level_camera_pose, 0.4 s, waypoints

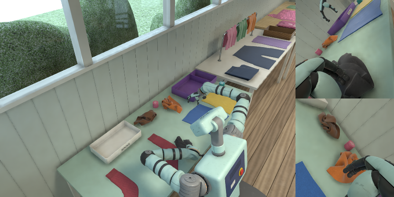R 327 1129 1446, 0 100 0, -90 0 44, 70, tips 12 -2 104, 18 81 105, 3 81 105. L 232 1237 1006, -1 98 17, 7 17 -98, 34, tips 12 -16 105, 17 -62 106, 4 -63 106. Base. Camera 1267, -3 59 80, 100 5 0
R582782611500600500410500544070t500500500i500500500m500500500 L558809501499598517507517402034t500500500i500500500m500500500 B500500500

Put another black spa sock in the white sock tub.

L558808502499598517507517402035t500501500i500499500
